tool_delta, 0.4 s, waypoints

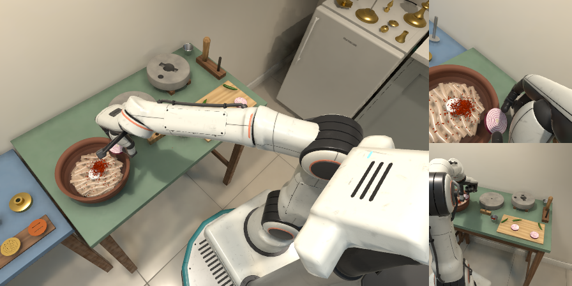R -219 786 469, 2 100 1, -73 1 69, 27, tips 22 32 156, 24 96 156, 9 64 89, -15 61 80, -31 59 73. Base. Camera 886, 9 84 53, 99 -11 0

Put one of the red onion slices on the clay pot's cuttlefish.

R562505554500501497485t500508498i501494498m500500500r500500500l501500500 B500500500
